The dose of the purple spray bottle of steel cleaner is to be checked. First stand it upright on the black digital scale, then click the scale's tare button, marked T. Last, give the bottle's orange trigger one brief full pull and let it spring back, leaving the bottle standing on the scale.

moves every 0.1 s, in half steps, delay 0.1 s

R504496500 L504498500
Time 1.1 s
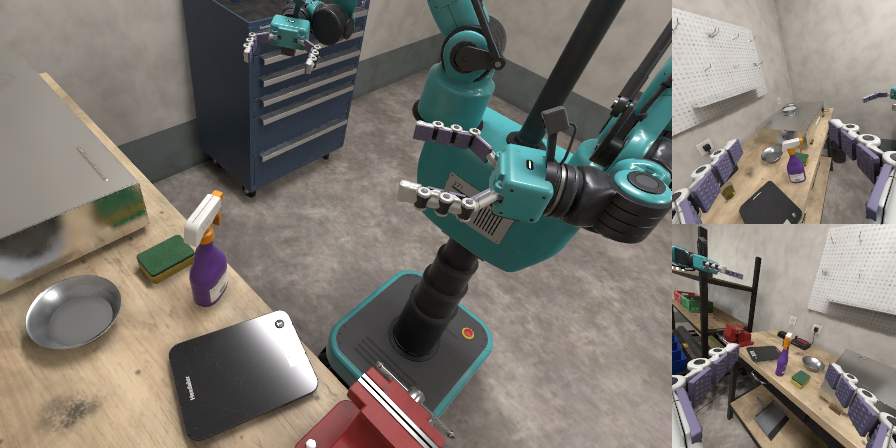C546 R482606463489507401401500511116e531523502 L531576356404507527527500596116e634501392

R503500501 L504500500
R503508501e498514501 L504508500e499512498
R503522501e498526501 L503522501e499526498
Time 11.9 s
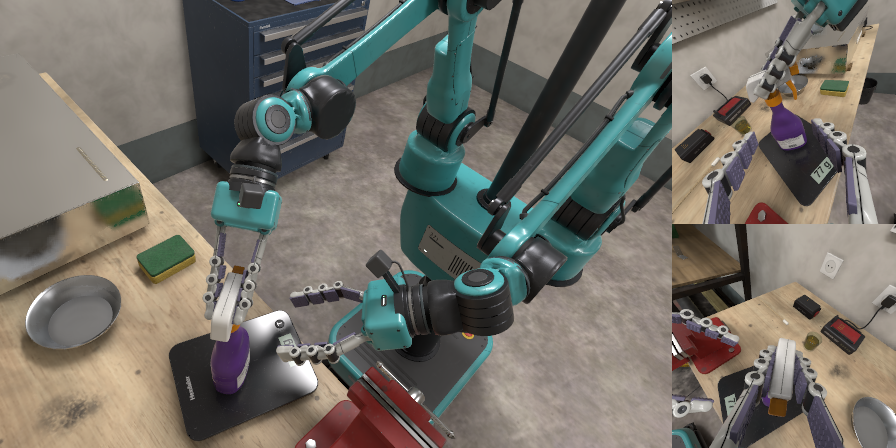C546 R479625329490563423401500512023e558551447 L503634329412547506512510599080e622550386

hold
R501498502500500500529
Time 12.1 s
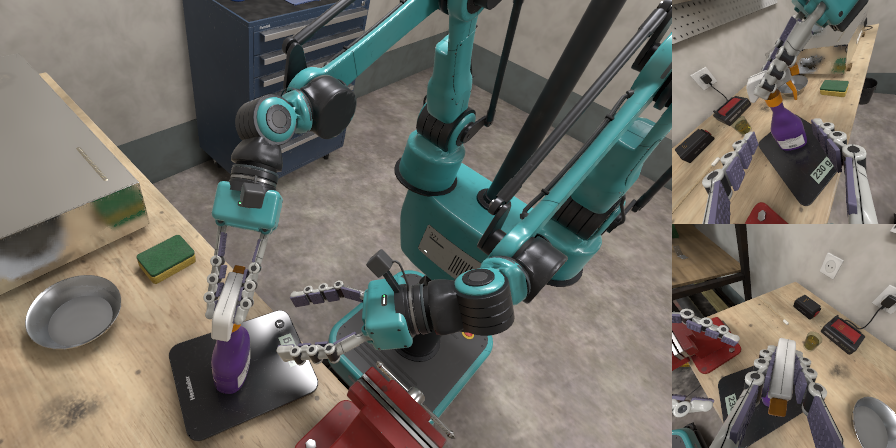C546 R479625329490563423401500512023e558551447 L503634329412546506512510599080e622550386

hold
hold
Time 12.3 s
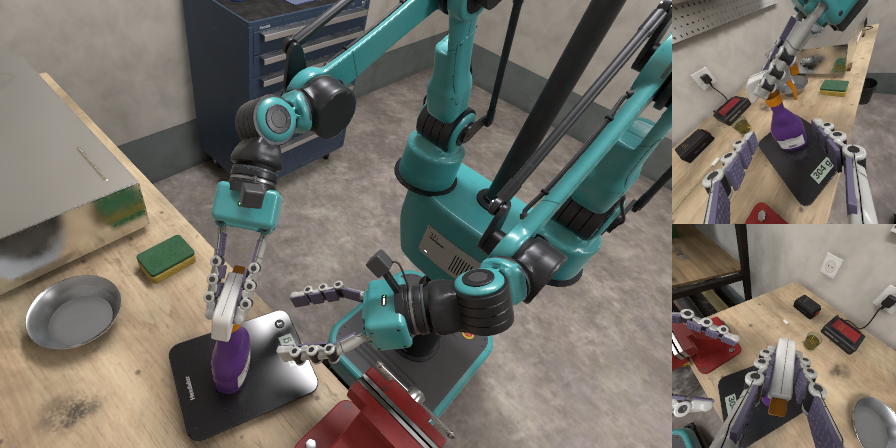C546 R479625329490563423401500512024e558551447 L503634329412546506512510599080e622550386

hold
R502496504
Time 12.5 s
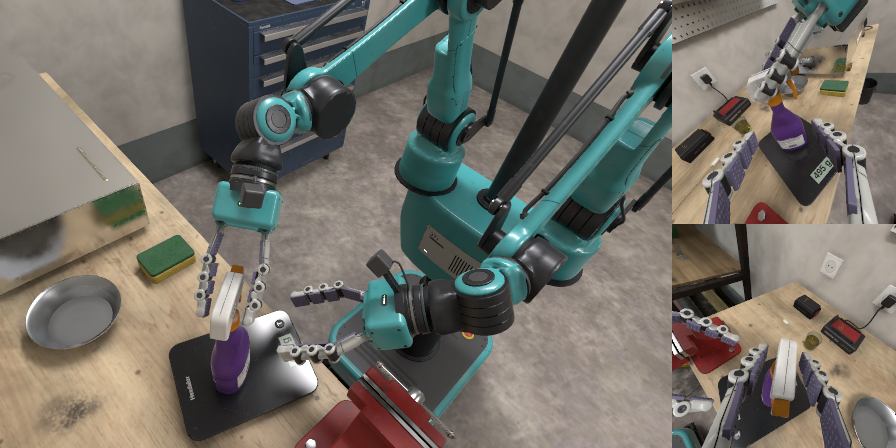C546 R479625329490563423401500512053e558551447 L503634329412546506512510599080e622550386

R504484516
R506472533
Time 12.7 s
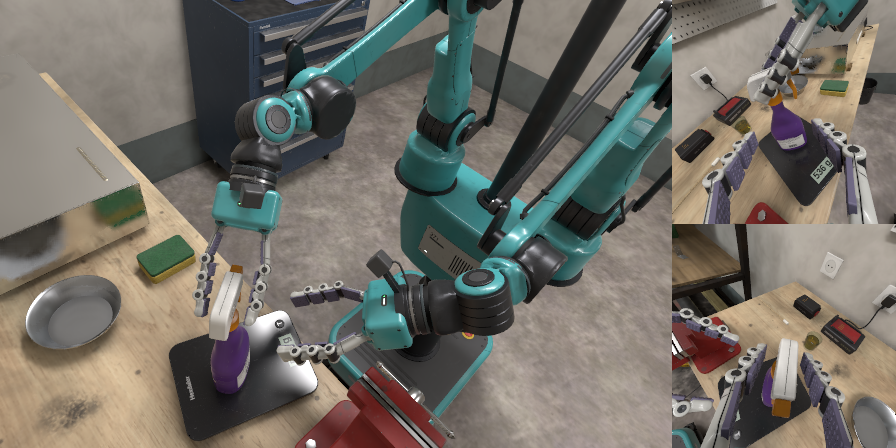C546 R479625329490563423401500512053e558551447 L503634329412546506512510599080e622550386

R510456558
R515452580
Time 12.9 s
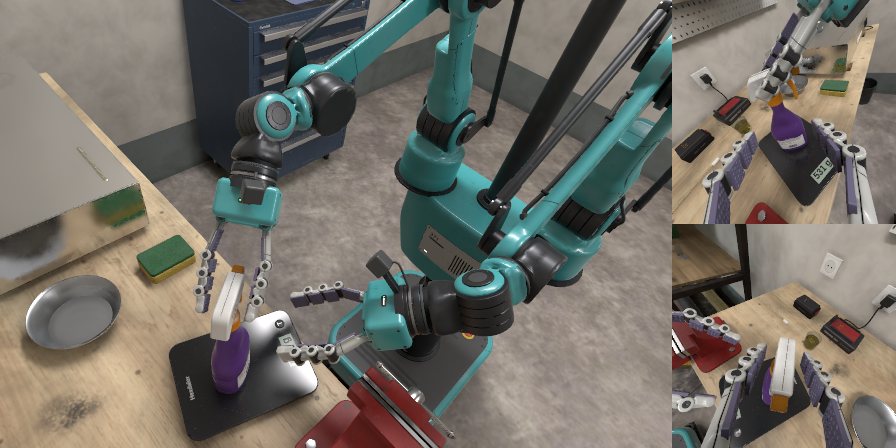C546 R479623332490563423401500512053e560549450 L503634329412546506512510599080e622550386

R517462602500502500500
R521486613500506500500
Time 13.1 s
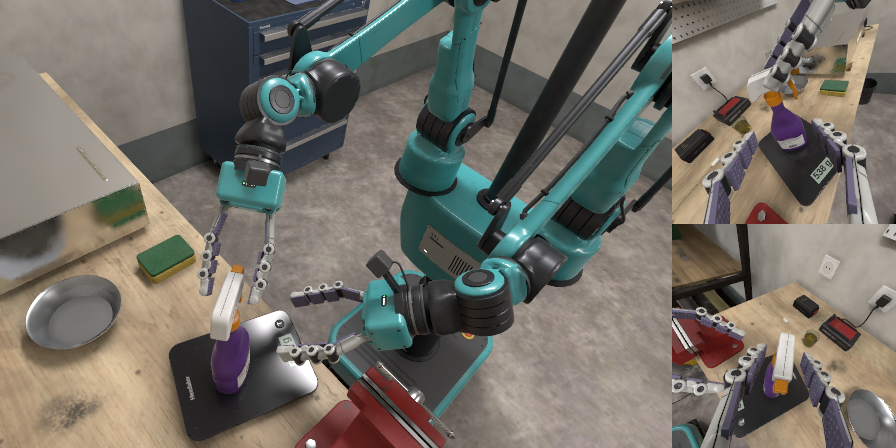C546 R480620336490563423401500512053e562548453 L503634329412546506512510599080e622550386

R530526604498510501500
R540566585498514501500
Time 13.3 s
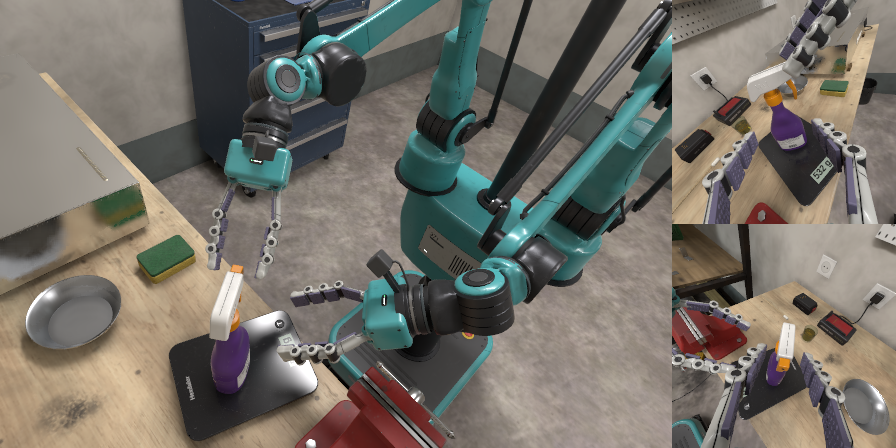C546 R481618345489563423401500513053e567546458 L503634329412546506512510599080e622550386

R549596558500516500500
R551612537500518500500
